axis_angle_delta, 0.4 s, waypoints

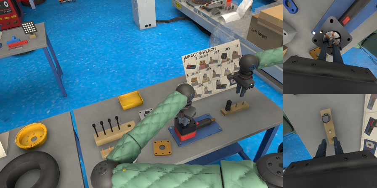R 564 -231 134, 0 0 -100, 98 -19 0, 24. L 593 156 120, 1 1 -100, -94 -33 -1, 18. Camera 3 675 1035, 66 -33 -67, -52 -85 -9

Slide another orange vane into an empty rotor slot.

right position: 0.0 0.0 -0.1; rotation: -0.53 0.66 0.53 0.5
left position: 0.2 0.3 0.8; rotation: 0.04 0.07 1.00 1.0
